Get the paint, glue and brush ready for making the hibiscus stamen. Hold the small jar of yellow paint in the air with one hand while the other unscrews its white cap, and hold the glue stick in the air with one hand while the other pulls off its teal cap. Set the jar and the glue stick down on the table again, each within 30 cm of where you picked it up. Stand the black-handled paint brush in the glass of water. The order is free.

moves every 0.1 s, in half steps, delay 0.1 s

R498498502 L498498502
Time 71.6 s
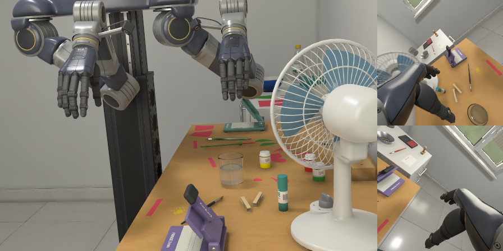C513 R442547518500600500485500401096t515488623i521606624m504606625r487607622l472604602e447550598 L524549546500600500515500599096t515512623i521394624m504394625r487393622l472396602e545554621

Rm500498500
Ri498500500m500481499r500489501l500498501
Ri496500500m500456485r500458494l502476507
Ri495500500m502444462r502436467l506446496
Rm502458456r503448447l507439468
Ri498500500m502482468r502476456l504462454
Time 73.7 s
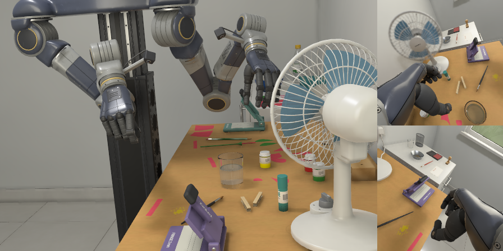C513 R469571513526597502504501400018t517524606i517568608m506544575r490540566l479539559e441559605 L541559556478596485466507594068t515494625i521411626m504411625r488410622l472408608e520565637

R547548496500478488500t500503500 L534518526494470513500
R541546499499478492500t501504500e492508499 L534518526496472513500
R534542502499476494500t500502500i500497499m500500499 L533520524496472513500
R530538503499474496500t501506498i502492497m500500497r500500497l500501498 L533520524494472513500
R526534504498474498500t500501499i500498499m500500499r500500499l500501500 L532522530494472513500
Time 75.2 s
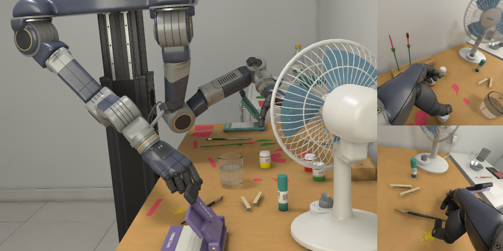C513 R495602515524594524569501427013t517527606i517566608m506544574r490540566l479539560e436561593 L560585596466573440414501551070t515495625i521410626m504411625r488410622l472408608e487578626

R513520504500484500500 L502532563488492508500
R511516504500486500500 L502526551491494505500e495484532
R510512504500490500500 L499520540493494505500e493484529
R506506503500494500500 L499512528
hold
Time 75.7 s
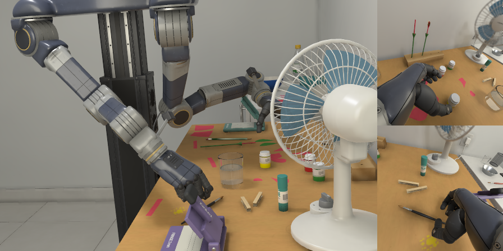C513 R499607516521594527578500438013t517527606i517566608m506544574r490540566l479539560e436559587 L561592610466564431410500545070t515495625i521410626m504411625r488410622l472408608e485575633

L498500502
R498500502
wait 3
L498498502
R498498502
hold
hold
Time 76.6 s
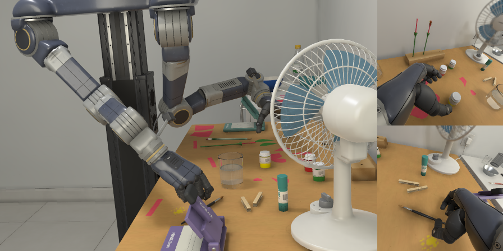C513 R498607516521594527578500437013t517527606i517566608m506544574r490540566l479539560e436559587 L561592611466564431411500545070t515495625i521410626m504411625r488410622l472408608e485575633

R498502502
R500522502500498500500
R502542502500496500500
R502544502498496498500
R502536502498496498500
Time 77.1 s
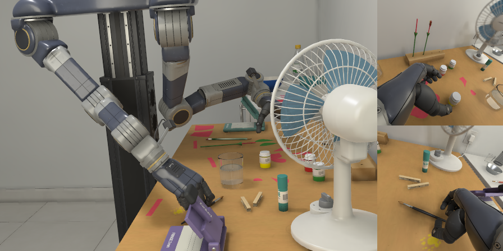C513 R499613516521594528579500439013t517527606i517566608m506544574r490540566l479539560e435559586 L561592611466564431411500545070t515495625i521410626m504411625r488410622l472408608e485575633

R500520502
R500504502500500500500
hold
hold
R498502500
R498506500
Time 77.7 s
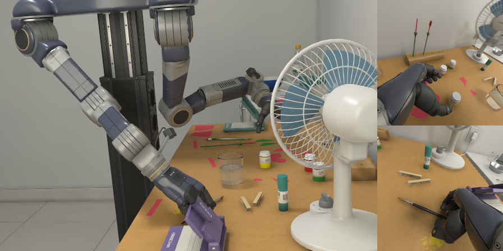C513 R499617516521594527580500440013t517527606i517566608m506544574r490540566l479539560e434559585 L561592611466564431411500545070t515495625i521410626m504411625r488410622l472408608e485575633

R500508500
R500510502
R498510502
R498498502
hold
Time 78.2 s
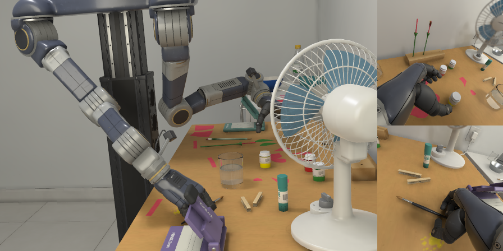C513 R499619516521594527580500440013t518527606i518566607m506544574r490540566l479539560e434559584 L561592611466564431411500545070t515495625i521410626m504411625r488410622l472408608e485575633

hold
hold
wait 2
Rt500504500i500496500
R498500502t500505500i500495500
R498502502
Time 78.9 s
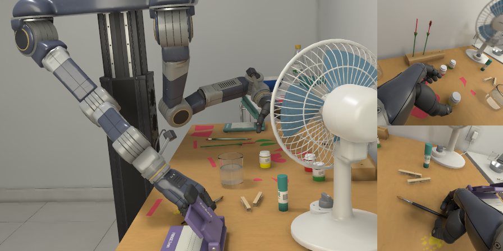C513 R499619516521594527580500440013t517527606i517566608m506544574r490540566l479539560e434559584 L561592611466564431411500545070t515495625i521410626m504411625r488410622l472408608e485575633

R500504502i501495500
Ri501495500
Rt500502500i501495500
Rt500503500i500495500
Rt500504500i500495500
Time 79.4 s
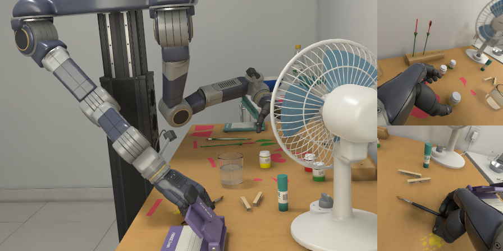C513 R499619516521594527580500440004t518532606i519558608m506544574r490540566l479539560e434559584 L561592611466564431411500545070t515495625i521410626m504411625r488410622l472408608e485575633

Ri500495500
Rt500503500i501496500
Rt499503500i500497500
Rt500499500i500499500
Rt500502499i500497498m500500499r500500498l500500499
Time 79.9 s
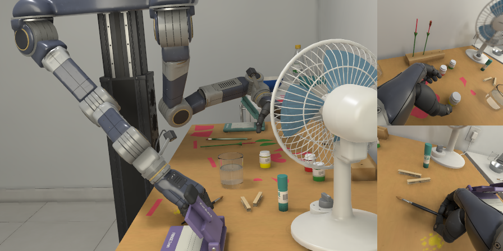C513 R499619516521594527580500440000t518536606i519553608m506544574r490540566l479539560e434559584 L561592611466564431411500545070t515495625i521410626m504411625r488410622l472408608e485575633

Rm500500497r500500497l501500497
Rt500503499i501496499
Rt500504499i501496499m500500497r500500497l501500497
Rt500504498i501495498m500500497r500500497l500500498
Rt500506498i501495497m500500497l500500498
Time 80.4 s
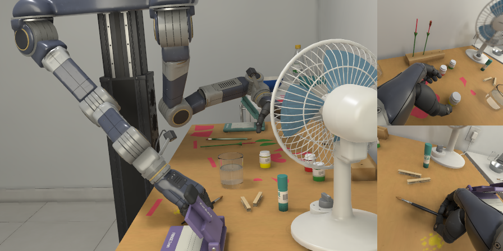C513 R499619516521594527580500440000t518536606i519552608m506544571r490540563l479539557e434559584 L561592611466564431411500545070t515495625i521410626m504411625r488410622l472408608e485575633

Rt500507497i501494496m500500497r500500497l500500498
R498498502
R498494502i501493496m500500497r500501497l501501498
R498488502t500506497i500494496m500500497l501501498
R500482502t500504498i500496498m500500497r500501498
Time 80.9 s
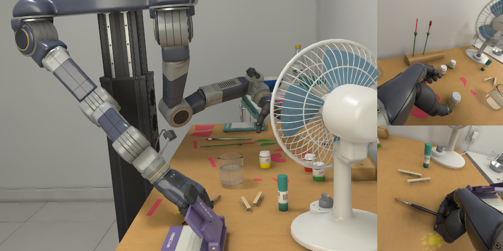C513 R499618516521594527580500440000t518536606i520552608m506544567r490540559l479540554e434559584 L561592611466564431411500545070t515495625i521410626m504411625r488410622l472408608e485575633

R500478502t500503499m500501499r500501499l500501499
R500464502i501497498
R500448502498498502500m500500501
R509430508491490503500r499501501l500500501
R518420511487484506500t501504498i500496498m500500501
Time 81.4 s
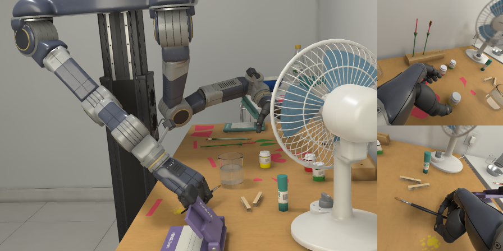C513 R499610516520594527580500440000t517536606i519552608m506544565r490541558l479541552e435559586 L561592611466564431411500545070t515495625i521410626m504411625r488410622l472408608e485575633

R526426513482478509500r500501500
R530440513478476509500t501505497i501495497m500501499r500501499l500500499
R532448516478474509500t501504498r500501498
R532450517478474509500t501503498i501497498r500500499e522476502
R530450515478474509500m500500501l501500500
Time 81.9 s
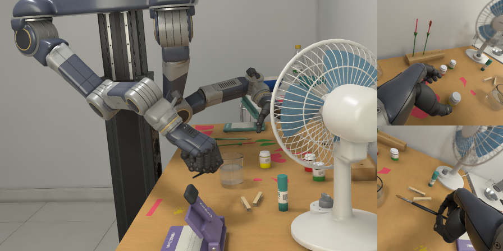C513 R506592519509599513591497458000t518536606i519552608m506545564r490543557l478541552e439555587 L561592611466564431411500545070t515495625i521410626m504411625r488410622l472408608e485575633

R530450515476474508500m500499501r500499501l501500501
R530450517476472508500
R529452519476472508500
R527458521477474504500
R524464526478474500500
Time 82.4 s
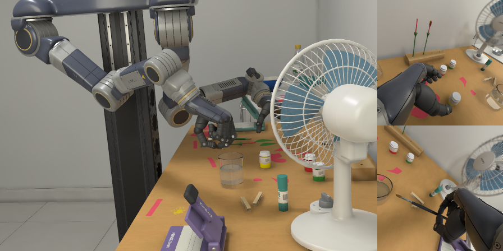C513 R515579522500600492598499483000t518536606i520552608m506544565r490542558l479541553e444548587 L561592611466564431411500545070t515495625i521410626m504411625r488410622l472408608e485575633

R521476534478474496500
R518484539479474494500
R515488541477474494500
R514486539477472492500
R514488539479472492500
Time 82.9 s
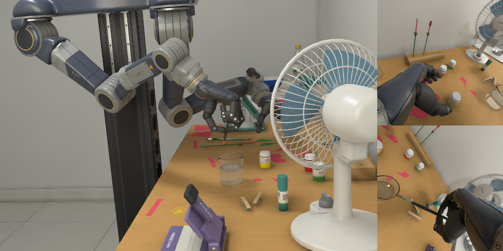C513 R521572530507595471600495508000t518536606i520552608m506544565r490542558l479541553e444552592 L561592611466564431411500545070t515495625i521410626m504411625r488410622l472408608e485575633

R514490539479474492500e494518525
R514490539477474492500
R515488541477472492500
R514488539477474494500
R514488537479474492500
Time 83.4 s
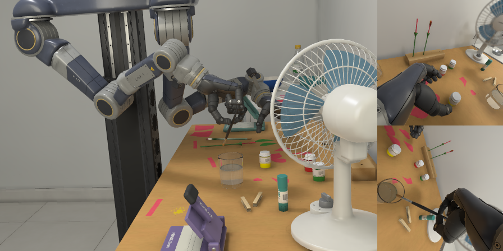C513 R526569540523586455593493535000t518536606i520552608m506544565r490542558l479541553e441558598 L561592611466564431411500545070t515495625i521410626m504411625r488410622l472408608e485575633

R514490537479474492500
R514490537479474494500
R511492532481478495500
R508492526485482493500
R507494521489484496500
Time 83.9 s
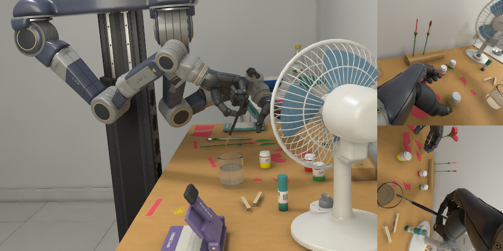C513 R531566549539574446582498557000t518536606i520552608m506544565r490542558l479541553e438562601 L561592611466564431411500545070t515495625i521410626m504411625r488410622l472408608e485575633

R506494515490488496500
R503498509
R500500502500498500500
hold
hold
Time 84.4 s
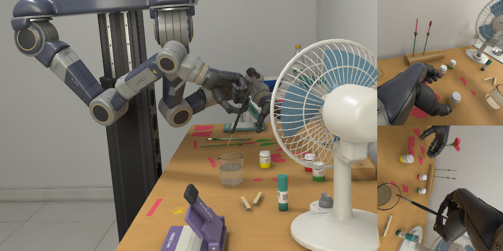C513 R533565553546570445577500564000t518536606i520552608m506544565r490542558l479541553e437563602 L561592611466564431411500545070t515495625i521410626m504411625r488410622l472408608e485575633

hold
hold
hold
R496498499
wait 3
R500520498
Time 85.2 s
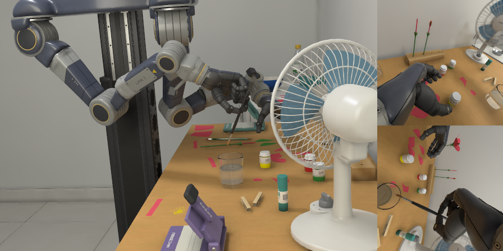C513 R533565552546570445577500564000t518536606i520552608m506544565r490542558l479541553e437563601 L561592611466564431411500545070t515495625i521410626m504411625r488410622l472408608e485575633

R503542494502500502500e495504505
R501554492504500503500
R501554496504500503500
R498556498
R495554503502500502500
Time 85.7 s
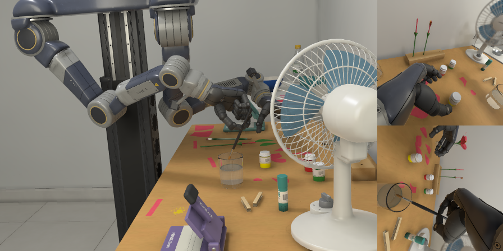C513 R534577551544572446577500564000t518536606i520552608m506544565r490542558l479541553e435564602 L561592611466564431411500545070t515495625i521410626m504411625r488410622l472408608e485575633

R493552507504500503500
R493546507
R493540505502500500500
R495528505
R495516503
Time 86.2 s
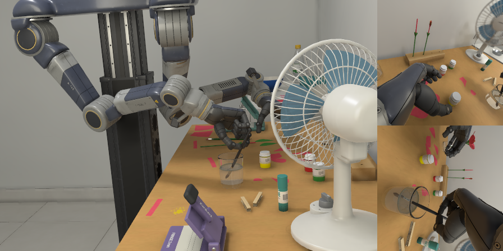C513 R532590553543574448577500564000t518536606i520552608m506544565r490542558l479541553e431568603 L561592611466564431411500545070t515495625i521410626m504411625r488410622l472408608e485575633

hold
hold
hold
R498498500500500502500t500502499i500498499
Rt500501500i500499500
Rt500498500i500502500
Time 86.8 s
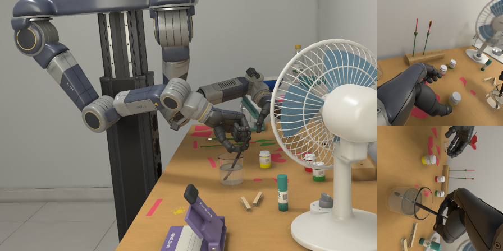C513 R532591553543574448577500564000t518536606i520552608m506544565r490542558l479541553e431568603 L561592611466564431411500545070t515495625i521410626m504411625r488410622l472408608e485575633

Rt500497500i500503500
Rt500495500i500505500
Rt500491501i499512500m500500504r500499503l500499502
Rt499495500i498510500m500500506r500498503l501498503
Rm500500506r500497504l501498503
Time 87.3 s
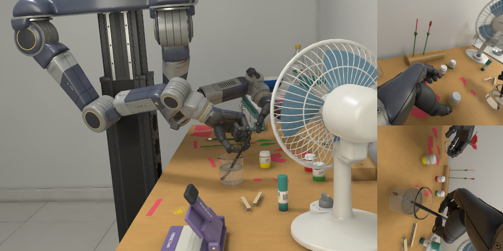C513 R532591553542574448577501564006t518531606i519558608m506544566r490542559l479541553e431568603 L561592611466564431411500545070t515495625i521410626m504411625r488410622l472408608e485575633

Rm500500505r500498503l501498503
Rr500500502l500500502
R493486507r500500502l500500502e503500509
R485464518m500500501e500504514
R479452527r500500502l500500502e496506513
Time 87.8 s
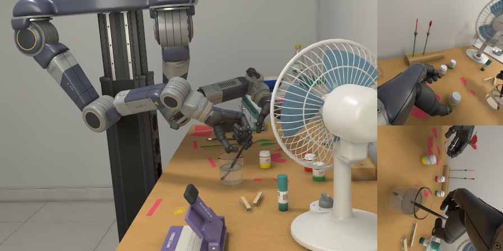C513 R532590553542574448577501564012t517528606i518565608m506544573r490539564l479539558e431568603 L561592611466564431411500545070t515495625i521410626m504411625r488410622l472408608e485575633

R477450527502500500500r500501501e496504511
R481462519r500501501
Rr500501501
R498498502
hold
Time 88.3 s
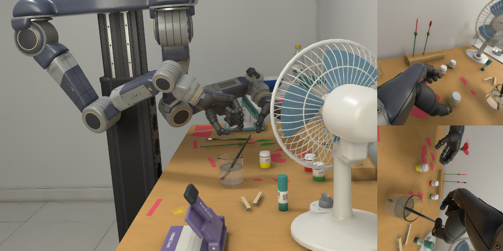C513 R527580559542575449577500564011t517528606i518565608m506544574r490540566l479539559e430569606 L561592611466564431411500545070t515495625i521410626m504411625r488410622l472408608e485575633

hold
R481496495 L493496491491504505500
R461492489 L487494480482506511500
R446492483 L484494473475508516500e505496507
R437494477504502501500 L481492468471510517500e504492515
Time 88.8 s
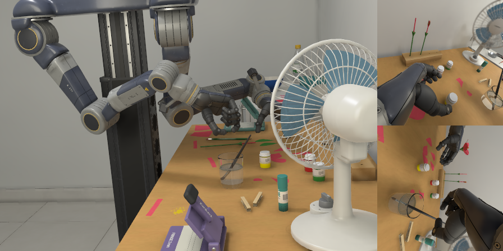C513 R523579557542575449577500564011t517528606i518565608m506544574r490540566l479539559e428571606 L560592608462558428412499547070t515495625i521410626m504411625r488410622l472408608e486575633

R432500470508506503500 L481492468471512517500e503492517
R433508464509510508500 L481494468470512519500e504492513
R436514459512512510500 L481494468470510519500e504494511
R439518455516516511500 L481494468471510517500e503496509
R441522455518516511500 L481494466473510518500e503496507
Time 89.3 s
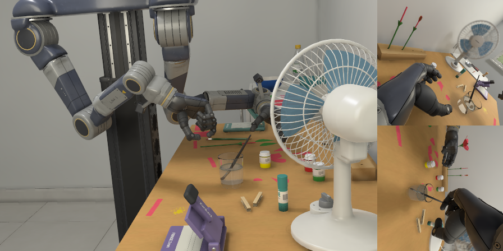C513 R506581549536580451581499559011t517528606i518565608m506544574r490540566l479539559e422574604 L554589599446529421417498556070t515495625i521410626m504411625r488410622l472408608e487573636

R443522456516516511500 L478494464473510518500e502498502
R448520459514514511500 L467502454475508516500e489502496
R453520464515514509500 L460512447482506511500e477510482
R459516469513512508500 L465526456491504507500e480514474
R464514472509510508500 L477540470
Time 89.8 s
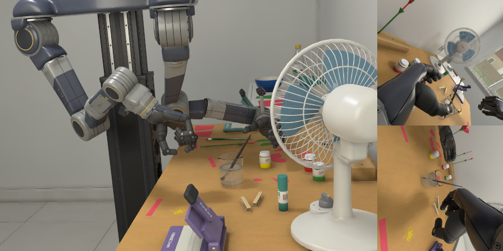C513 R491587538522589461589499546011t517528606i518565608m506544574r490540566l479539559e422574600 L546588588437502422422500563070t515495625i521410626m504411625r488410622l472408608e484573635

R471510479507508505500 L488544486
R476508484508506503500 L496536497
R487504492504504503500 L498520502
hold
R498498502
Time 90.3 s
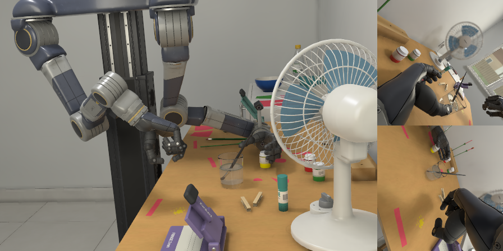C513 R483590533515593466592500540011t517528606i518565608m506544574r490540566l479539559e422573597 L543598584436500423423500564070t515495625i521410626m504411625r488410622l472408608e484575632

hold
hold
Lt516493501i501491498m500496501
Lt544468494i502474493m500482500r499490499l499497499
Lt555442478i504458482m500462496r498475496l495488494
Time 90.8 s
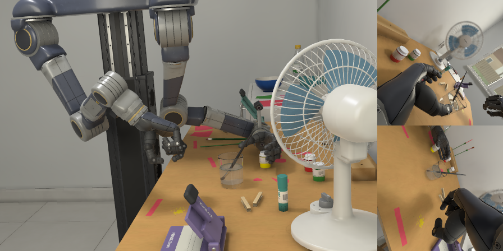C513 R483590533515593466592500540011t517528606i518565608m506544574r490540566l479539559e422573597 L543598584436500423423500564070t518495625i521409625m504410626r488410622l472408608e484575632

Lt538425460i504462479m500445480r496455483l491476485
Lt499429455i504473480m500456478r496461482l490474480
Lt485455470i502487488r497477486
Lt486481487i501496496m500496496r499490491
Lt494496499i499520514m500506506r500497496l498496495
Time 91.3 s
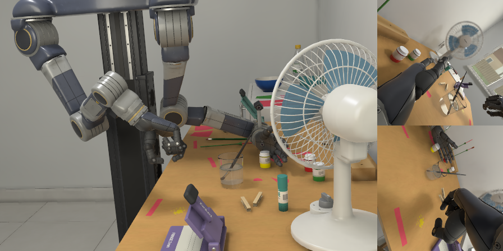C513 R483590533515593466592500540011t517528606i518565608m506544574r490540566l479539559e422573597 L543598584436500423423500564034t564404579i526359600m504349605r483362604l463383592e484575632

Lt498510510i496570517m501554523r501522514l499505504
Lt493521519i494595483m501599500r505578514l505543515
Lt482530521i495574450m501598458r507601475l514576494
Lt478523513i498531448m501555439r505575445l516572460
Lt483513507m501514456r503528444l518535450
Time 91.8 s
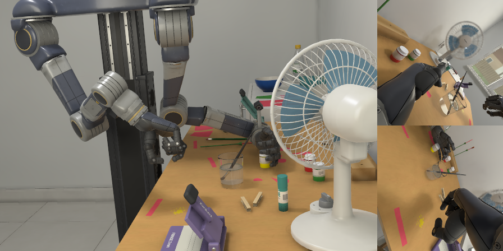C513 R483590533515593466592500540011t517528606i518565608m506544574r490540566l479539559e422573597 L543598584436500423423500564000t552418595i521455590m505446609r487435614l460428606e484575632

Lt492505501i500499493m500501484l506505469
Lt498505503m500500494r500499490l499498484
Lm500500498l498497483
Lt500503501l499496482
Lt499501500l498495481
